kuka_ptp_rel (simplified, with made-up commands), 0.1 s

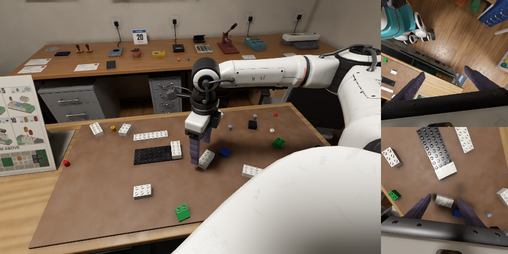R joints 78 73 -85 118 -96 86 23, 382 -336 922, 0 0 -100, 38 -93 0, 86. L joints 2 132 25 95 137 -106 21, 332 376 1275, 0 0 -100, 0 100 0, 128. Torso joints 397. Base. Head -43 43. Camera 131 -56 1371, 54 -50 -68, -68 -73 0

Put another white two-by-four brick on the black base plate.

R: PTP_REL {A1 -0.44, A2 1.21, A3 -0.03, A4 1.05, A5 -0.30, A6 -0.47, A7 2.43}
